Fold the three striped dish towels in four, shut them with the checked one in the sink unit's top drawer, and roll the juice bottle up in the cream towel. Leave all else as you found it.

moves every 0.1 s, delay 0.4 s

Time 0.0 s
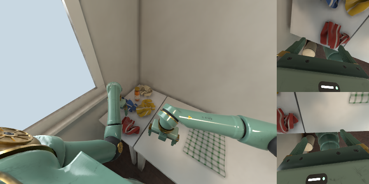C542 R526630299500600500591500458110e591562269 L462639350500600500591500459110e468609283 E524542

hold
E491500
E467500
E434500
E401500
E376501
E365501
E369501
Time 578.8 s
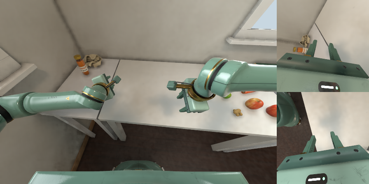C552 R543590301500597524500476597050e615539280 L458593342501550587534581453040e386565282 E500552

hold
E512491
E536473
E564453
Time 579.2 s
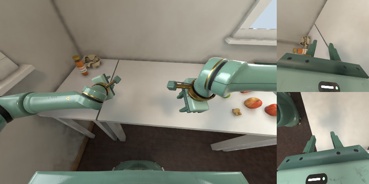C552 R543590301500597524500476597050e615539279 L458593342501550587534581453040e387565283 E500552

E580442
E574447
E548465
hold
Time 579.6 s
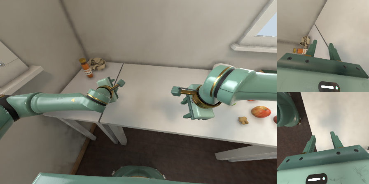C550 R546591299501597524505476597050e618539273 L464593343505550587532581451040e389566287 E503550

hold
hold
hold
hold
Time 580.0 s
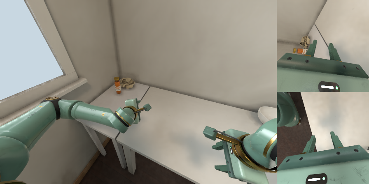C537 R565595277509597523535476591050e625544231 L501598346532550581515581444040e412571316 E521537

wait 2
B503500499
B507500497
B511500495
B515501493
B518501492
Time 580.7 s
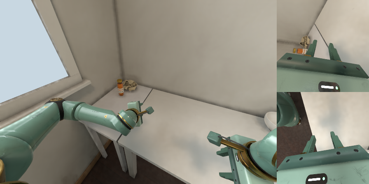C536 R566596276509597523536476590050e625545229 L503598345533550580514581444040e414571317 E522536

B521500491
B524500490
B525501490
B525501490
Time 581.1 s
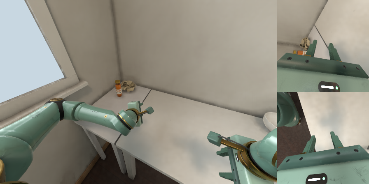C536 R566596276509597523536475590050e625545229 L503598345533550580514581444040e414571318 E522536

B524501490
B523501490
B521500491
B518500492
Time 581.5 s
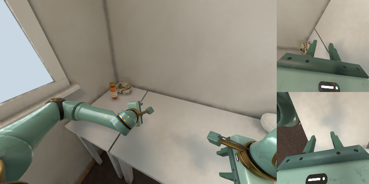C536 R566596276509597523536475590050e625545229 L503598345533550580514581444040e414571317 E522536

B514500494
B510500496
B505500498
hold
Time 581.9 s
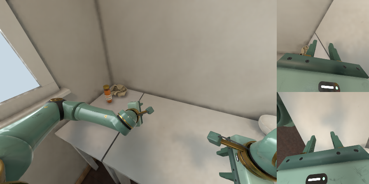C536 R566596276509597523536475590050e625545229 L503598345533550580514581444040e414571318 E522536

hold
hold
hold
L495501509501502507500
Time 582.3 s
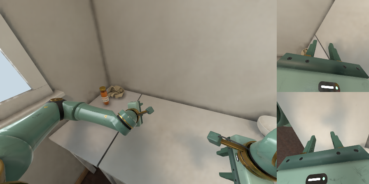C536 R566596276509597523536476590050e625545228 L503598345533550580514581444040e414571317 E522536

L490502518503505514500
L488503522503506517500
L488503523503506517503
L488503522502506516500
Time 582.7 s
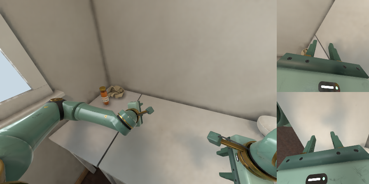C536 R566596276509597523536476590050e625545229 L503598345533550580514581444040e414571317 E522536

L488503522502506517500
L488502522503506517500
L488502522503506517500
L488502522503505516500e500488503
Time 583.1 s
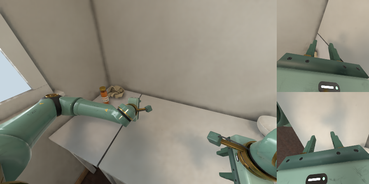C536 R566596276509597523536475590050e625545229 L499600353529553580494584447040e411566318 E522536

L488503522503506517503
L488502522503506517500
L488502522503506516500
L487503522503506517500
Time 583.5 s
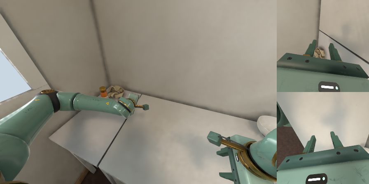C536 R566596276509597523536475590050e625545229 L493601364521556580465581453043e410561319 E522536

L487504522503506517500
L486508521501506516500
L486510520498506514500
L484512521497506514500
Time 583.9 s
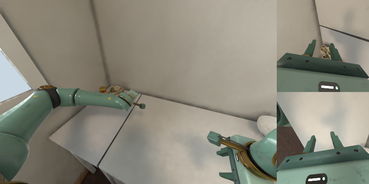C536 R566596276509597523536475590050e625545229 L488603374514557581442571460046e410557320 E522536

L484512520497506515500
L484513520497507515500
L484513520497507514500
L483513521497506514500
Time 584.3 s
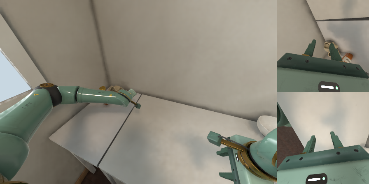C536 R566596276509597523536475590050e625545229 L483606384508558581423555467046e411555320 E522536

L483513521497506515500e509496504
L483513520497507515500e510496504
L483512520497507515503
L483513520497506514500
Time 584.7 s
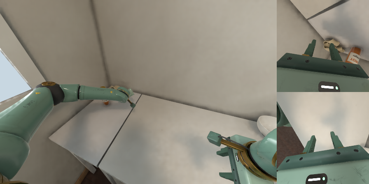C536 R566596276509597523536475590050e625545229 L476612393502563578410535474046e413554321 E522536

L484512519497506513500
L491507511498504508500
L497501504500501503500
hold
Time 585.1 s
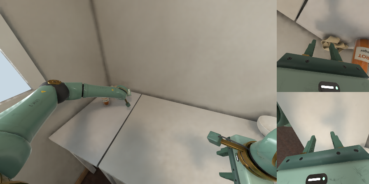C536 R566596276509597523536475590050e625544228 L470617401496566575403516481046e417553323 E522536

hold
L499500499
hold
hold
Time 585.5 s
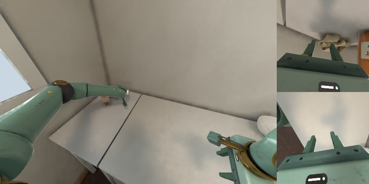C536 R566596276509597523536476590050e625545228 L465622408491567573401500487049e421554324 E522536

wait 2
L498503509500500501500
L495506519500500502500
L494508523500500503500
L494508522
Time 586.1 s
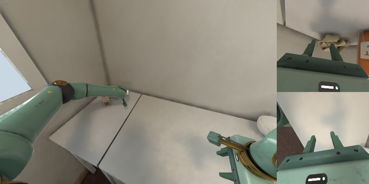C536 R566596276509597523536476590050e625545229 L464622408490567574401500487049e420554324 E522536

L495508522500501502500
L495508521500501502500
L497510514500500502500
L498511507
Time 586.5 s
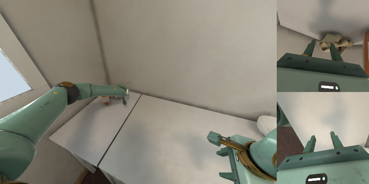C536 R566596276509597523536476590050e625545228 L463624414488567573401498487049e426557324 E522536

L499513504500500501500
L499512503500500501500
L500510501
L500506500
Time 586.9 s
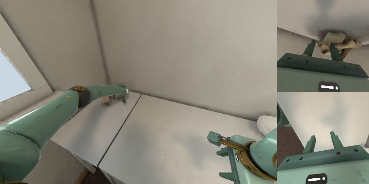C536 R566596276509597523536475590050e625545229 L461628422487567573401495487049e436562324 E522536

L500505499
L500505500500500501489
L498503500
L496501499500500501491
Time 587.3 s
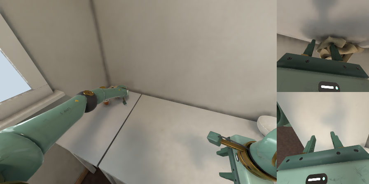C536 R566596276509597523536476590050e625545229 L460633424486567573401493487049e442567323 E522536

L493501498500500502500
L493501498500500503492
L494501499499500503500
L495501499499500503493
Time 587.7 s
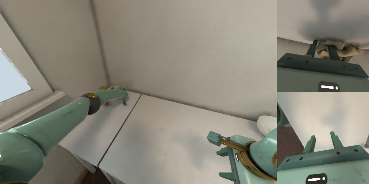C536 R566596276509597523536475590050e625545229 L460635424485567573401492487038e445569323 E522536

L495501498
L495501498500500502493
L494501499499500501493
L495501499
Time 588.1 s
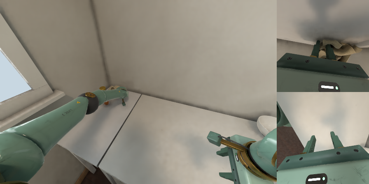C536 R566596276509597523536475590050e625545229 L458635424483566573401489487020e443568323 E522536

hold
hold
L499501499500499500490
hold
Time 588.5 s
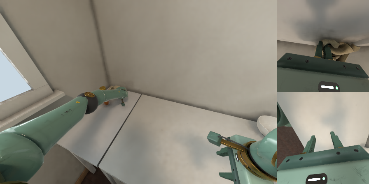C536 R566596276509597523536475590050e625545229 L456635424481566573402486488006e442568323 E522536

hold
L505498496500500498500
L511494493500500496500
L515491492500500495500
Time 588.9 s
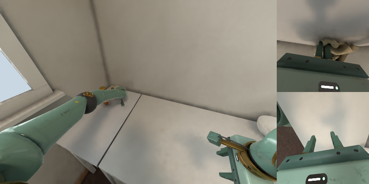C536 R566596276509597523536475590050e625545229 L456635423481566573402486487005e441568323 E522536

L516491491500500495500
L518491490501500496500e494489503
L521492488501500497500
L522493486500500498500
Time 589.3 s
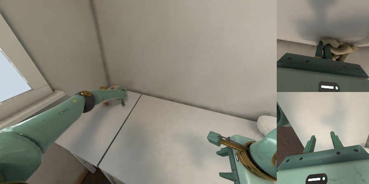C536 R566596276509597523536476590050e625545228 L458634422483566573402489487005e439566323 E522536

L523492486500500498500
L524492487500500497500
L525492486500500497500
L524491485500500498500
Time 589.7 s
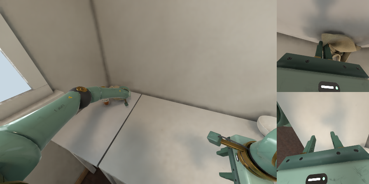C536 R566596276509597523536476590050e625545229 L466631418487567573401494487005e436562324 E522536

L523490484500500498500
L522488483500501498500
L522486481500502498500
L522484480499503498500e497487502
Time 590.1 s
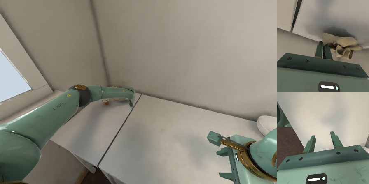C536 R566596276509597523536476590050e625545229 L476628412489567573401498487005e436560325 E522536

L521483479499503498500
L521483479499503498500
L521482479499503498500
L521482479499503498500
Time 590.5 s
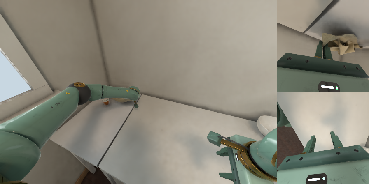C536 R566596276509597523536476590050e625545229 L486622404492567574401501489005e436557325 E522536

L521482478499503498500
L520481478499503498500
L519478477498503498500
L516474476498504499500
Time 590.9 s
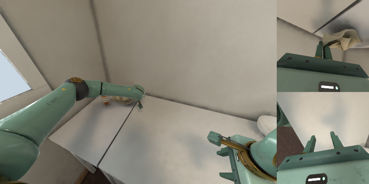C536 R566596276509597523536476590050e625544228 L495615395497568573400503493005e435552326 E522536

L513471475497505499500
L511468474497506499500e494478499
L509466473497506499500
L508465473496505499500
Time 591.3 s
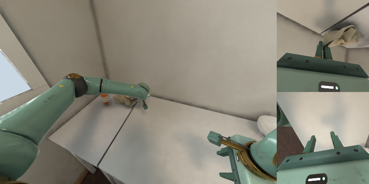C536 R566596276509597523536476590050e625544228 L504606385503569572400506498005e436548326 E522536

L509465472496505499500
L509465473496505499500
L509464473497505499500
L508464473497505499500
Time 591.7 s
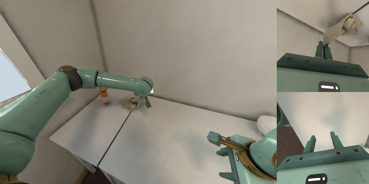C536 R566596276509597523536476590050e625545229 L509594374509572569400508506005e433540326 E522536

L506464473496505499500
L504464474496505500500
L501463475496505500500
L499462475496505500500
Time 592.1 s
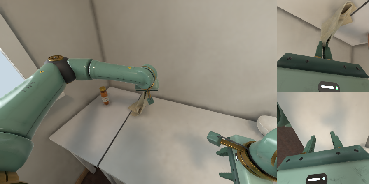C536 R566596276509597523536476590050e625545229 L512581364515575565401509512004e432531325 E522536

L498461476496505501500
L498462476496505501500
L499462476496505501500
L498462476496505501500
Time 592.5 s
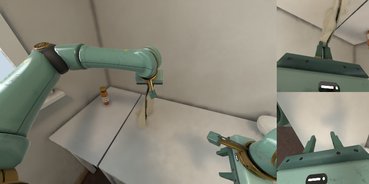C536 R566596276509597523536476590050e625545229 L514563351521578559403511519004e431521323 E522536

L498461476495505501500
L498461476495505500500
L498464477496505500500
L498478485
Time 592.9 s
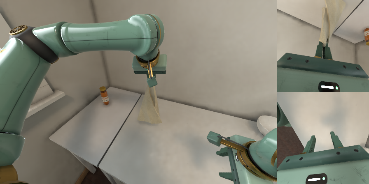C536 R566596276509597523536476590050e625545229 L513548341524581553404511526004e429511319 E522536

L499492494
L500499500
hold
hold
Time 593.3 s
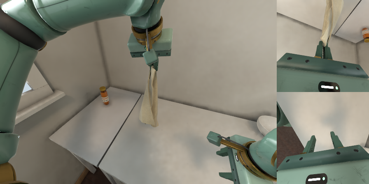C536 R566596276509597523536476590050e625545229 L512532331527584546406512532004e428502314 E522536

hold
hold
hold
R500497499 L500497499
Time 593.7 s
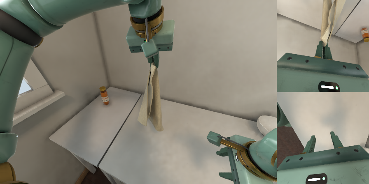C536 R566596276509597523536476590050e625545228 L512530329527585546406512533004e428501313 E522536

R500491499e499488498 L499490498e500492497
R499483499e498477496 L499482498e500486496
R499476499501500500500e497472494 L499476497e501483496
R499473499e497472494 L499473498501501500500e502482496
